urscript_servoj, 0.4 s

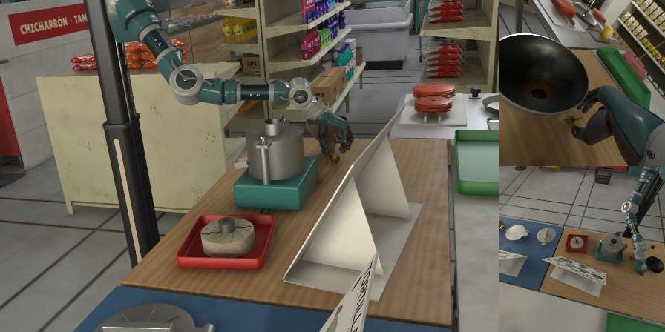R joints 33 24 -26 59 41 -49 -13, 658 -216 46, -1 0 -100, 95 31 -1, 33, tips 15 23 125, 24 71 125, 7 71 125, -10 40 66, -22 39 60. Torso joints 843. Base. Camera 651 -1730 588, -16 92 -36, 99 13 -9
servoj([0.5788, 0.4154, -0.4540, 1.0379, 0.7173, -0.8488, -0.2296])
rq_move(168)
set_thumb([0.015, 0.023, 0.125])
set_index([0.024, 0.071, 0.125])
set_middle([0.007, 0.071, 0.125])
set_ring([-0.010, 0.040, 0.066])
set_little([-0.022, 0.039, 0.060])
set_torso([0.843])
set_base([0.000, 0.000, 0.0000])

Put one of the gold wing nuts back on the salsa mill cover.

servoj([0.5805, 0.3854, -0.4612, 0.9457, 0.7464, -0.7807, -0.2982])
rq_move(189)
set_thumb([0.015, 0.030, 0.125])
set_index([0.024, 0.066, 0.125])
set_middle([0.007, 0.066, 0.125])
set_ring([-0.010, 0.040, 0.067])
set_base([0.000, 0.000, -0.0003])
